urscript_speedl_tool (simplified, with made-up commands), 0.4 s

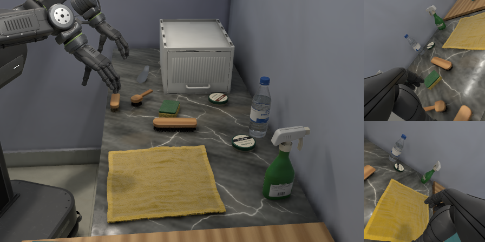R -211 488 990, 0 100 0, 97 0 -24, 81, tips 13 -10 103, 18 89 104, 3 90 105, -11 90 102, -24 88 86. L -240 547 1358, 0 100 0, -97 0 24, 81, tips 13 10 103, 18 -89 104, 3 -90 105, -11 -90 102, -24 -88 86. Base. Camera 1530, 1 52 86, 100 -2 0

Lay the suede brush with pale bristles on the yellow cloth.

right: speedl(in_tool([-0.006, 0.003, 0.001, 0.00, 0.01, 0.00]), a=5)
right: rq_move(0)
right: set_thumb([0.000, 0.000, 0.000])
right: set_index([0.000, 0.000, 0.000])
right: set_middle([0.000, 0.000, 0.000])
right: set_ring([0.000, 0.000, 0.000])
right: set_little([0.000, 0.000, 0.000])
left: speedl(in_tool([0.006, -0.002, -0.001, 0.00, -0.01, 0.00]), a=5)
left: rq_move(0)
left: set_thumb([0.000, 0.000, 0.000])
left: set_index([0.000, 0.000, 0.000])
left: set_middle([0.000, 0.000, 0.000])
left: set_ring([0.000, 0.000, 0.000])
left: set_little([0.000, 0.000, 0.000])
set_base([-0.011, 0.016, 0.050])
